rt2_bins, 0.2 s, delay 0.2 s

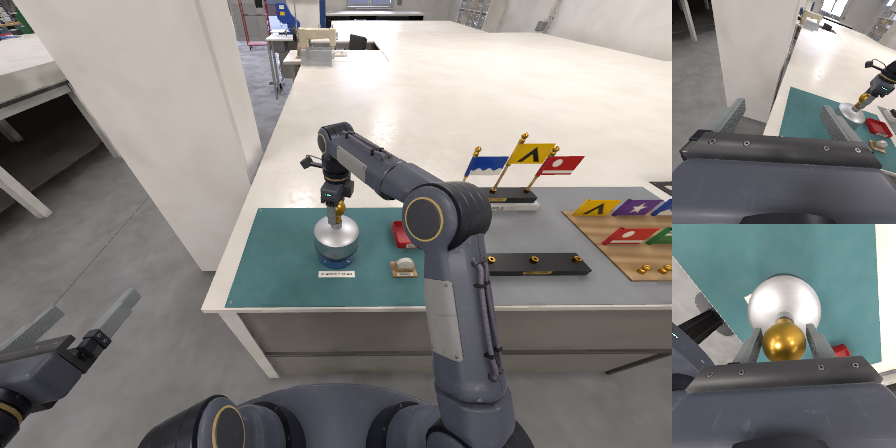R 570 -1 194, 0 0 -100, 94 -34 0, 63. L 211 359 334, 96 10 -28, 15 -97 17, 110. Base. Head 0 45. Camera 53 1 665, 71 0 -71, 0 -100 0

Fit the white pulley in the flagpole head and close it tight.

0 128 128 128 128 127 128 200 128 128 128 128 128 128 0 128 128 128 128 128
